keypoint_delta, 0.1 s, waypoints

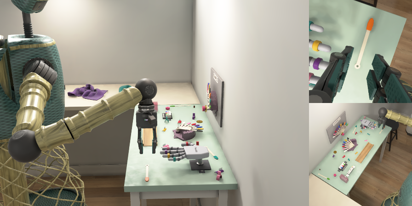R -39 583 1238, 1 99 -16, -100 0 -2, 36. Camera 677, -1 31 95, 100 2 0

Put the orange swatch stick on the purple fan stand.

R499523494497500496497499497
